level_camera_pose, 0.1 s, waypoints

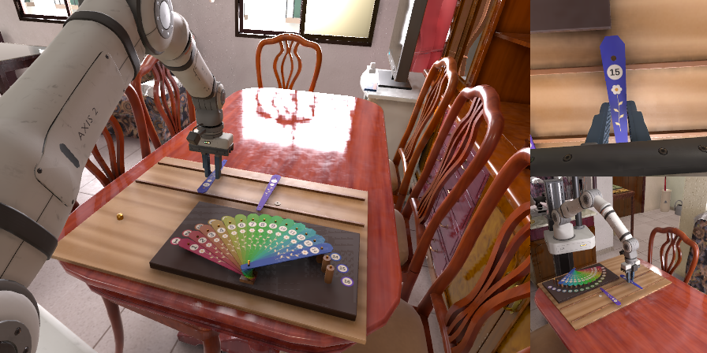R -133 457 783, 0 100 0, -97 0 24, 20. Base. Camera 513, 2 51 86, 100 -3 0
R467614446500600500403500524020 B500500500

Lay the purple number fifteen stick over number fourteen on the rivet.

R475603433500600501400500494016 B499500500
